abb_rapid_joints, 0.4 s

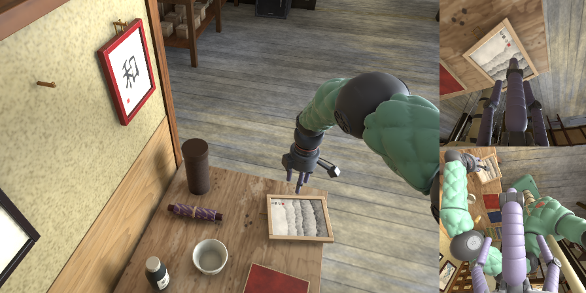R joints -42 28 -13 93 -15 86 45, 416 54 683, 0 0 -100, 0 -100 0, 102. L joints 7 60 22 59 -32 41 87, 625 197 135, -1 0 -100, 94 -34 -1, 47. Torso joints 452. Camera 63 535 909, 70 -12 -70, -19 -98 -2
T_ROB_R: MoveAbsJ [-42.3,28.0,-12.9,93.0,-14.9,85.7,45.2], vmax, fine, tool0;
T_ROB_R: g_MoveTo 101.9;
T_ROB_L: MoveAbsJ [7.2,60.2,21.9,59.2,-31.6,41.2,87.4], vmax, fine, tool0;
T_ROB_L: g_MoveTo 47.1;
Set_torso [451.8];

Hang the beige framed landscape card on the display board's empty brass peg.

T_ROB_R: MoveAbsJ [-42.3,28.0,-12.9,93.1,-14.8,85.8,45.2], vmax, fine, tool0;
T_ROB_R: g_MoveTo 102.0;
T_ROB_L: MoveAbsJ [7.1,72.7,18.1,47.5,-30.2,43.4,91.2], vmax, fine, tool0;
